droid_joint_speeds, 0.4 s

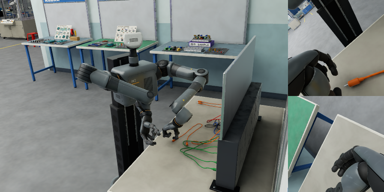R joints 121 77 -124 128 -126 66 62, 548 -241 203, 97 4 -23, -17 -55 -82, 37, tips 17 20 124, 26 73 125, 6 74 125, -13 40 67. L joints 79 38 -85 100 122 -75 -93, 406 -10 36, 0 1 -100, 95 33 0, 14, tips 17 -25 108, 26 -68 109, 6 -44 75, -13 -40 67. Torso joints 666. Base. Camera 1465 -947 921, -75 54 -39, 60 80 -6

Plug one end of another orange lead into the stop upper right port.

[0.05, 0.03, 0.01, 0.00, 0.05, 0.01, -0.05, 0.62, 0.000, 0.000, 0.000, 0.000, 0.000, 0.000, 0.000, 0.000, 0.000, 0.000, 0.000, 0.000, -0.09, 0.16, -0.05, 0.13, -0.06, 0.19, 0.12, 0.85, 0.000, 0.000, 0.000, 0.000, 0.000, 0.000, 0.000, 0.000, 0.000, 0.000, 0.000, 0.000, -0.019, 0.000, 0.000, 0.000]
